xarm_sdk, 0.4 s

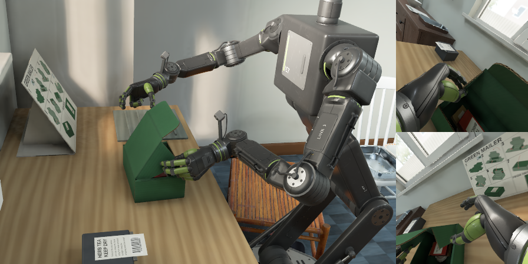R 546 -225 179, 16 91 -39, 98 -18 -1, 82, tips 15 -2 124, 24 95 125, 6 95 125, -10 40 66, -21 39 60. L 495 86 119, 86 -39 -34, -42 -91 -2, 1, tips 16 -39 124, 24 -56 125, 6 -54 124, -10 -43 56, -22 -41 51. Base. Camera 699 1161 739, -24 -87 -42, -97 23 7
right.set_servo_cartesian([545.5, -224.6, 179.4, -179.0, -67.2, 78.8])
right.set_gripper_position(727)
right.move_thumb(15.1, -2.0, 124.5)
right.move_index(23.8, 95.0, 125.5)
right.move_middle(6.4, 95.2, 125.5)
right.move_ring(-9.8, 40.4, 65.9)
right.move_little(-21.4, 38.7, 59.8)
left.set_servo_cartesian([495.3, 86.0, 118.7, -176.9, -69.9, -27.6])
left.set_gripper_position(7)
left.move_thumb(15.6, -39.1, 123.9)
left.move_index(23.7, -55.6, 125.5)
left.move_middle(5.7, -54.3, 124.4)
left.move_ring(-10.1, -43.2, 55.9)
left.move_little(-21.7, -41.4, 51.2)
base.move(0.0, 0.0, 0.0)

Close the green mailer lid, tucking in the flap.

right.set_servo_cartesian([574.2, -210.9, 237.8, -180.2, -56.2, 92.2])
right.set_gripper_position(725)
right.move_thumb(15.2, -1.4, 124.4)
right.move_index(23.8, 95.1, 125.4)
right.move_middle(6.3, 95.1, 125.4)
right.move_little(-21.2, 38.7, 59.9)
left.set_servo_cartesian([495.4, 84.2, 116.3, -177.9, -69.5, -27.3])
left.set_gripper_position(0)
left.move_thumb(16.6, -53.2, 118.9)
left.move_index(21.3, -44.4, 120.9)
left.move_middle(5.5, -46.8, 120.9)
left.move_ring(-10.2, -43.5, 55.7)
left.move_little(-21.0, -40.6, 52.0)
